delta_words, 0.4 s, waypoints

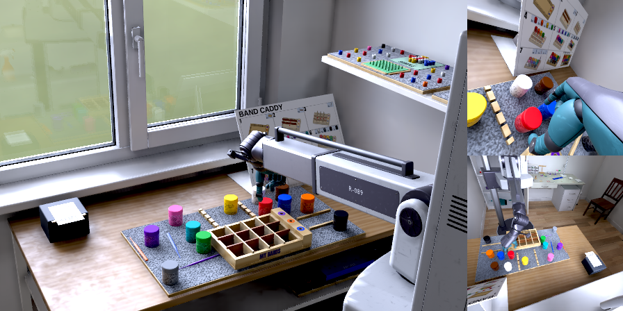R 126 903 1710, 0 100 -1, 54 0 84, 35, tips 15 10 122, 16 85 122, 6 37 87, -9 31 78, -18 32 70. Base. Camera 1000, 1 41 91, 100 -3 0

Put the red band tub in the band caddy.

R left 1 down 9 away 8 ccw 3 close 1t499500500i500498501m501500500r500500499l500500501 B500500500
